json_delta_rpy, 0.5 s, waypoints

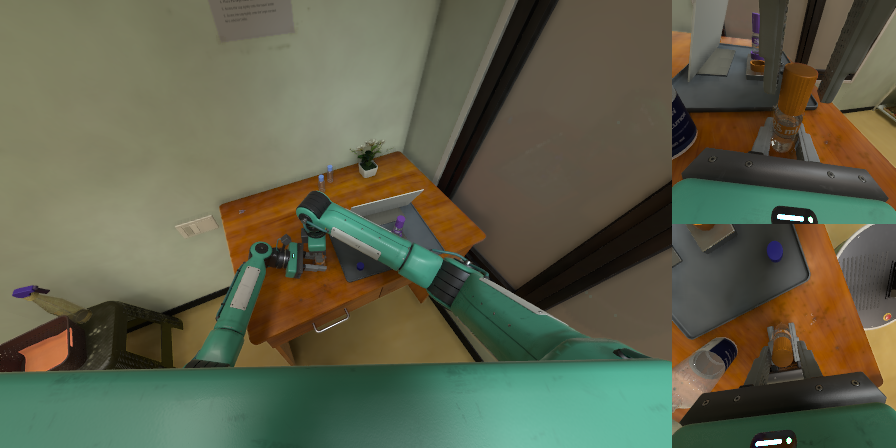R 547 45 98, -1 -1 -100, -100 -4 1, 39. L 550 38 22, 4 -94 -33, -100 -4 -1, 30. Base. Head -1 52. Camera 131 -1 776, 62 -1 -79, -2 -100 0

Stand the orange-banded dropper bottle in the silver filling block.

{"right": {"position": {"x": 1.8, "y": 0.6, "z": -0.1}, "rotation": {"roll": 0.4, "pitch": -0.1, "yaw": 40.0}}, "left": {"position": {"x": -0.3, "y": -0.1, "z": -0.1}, "grip": 0.22}}
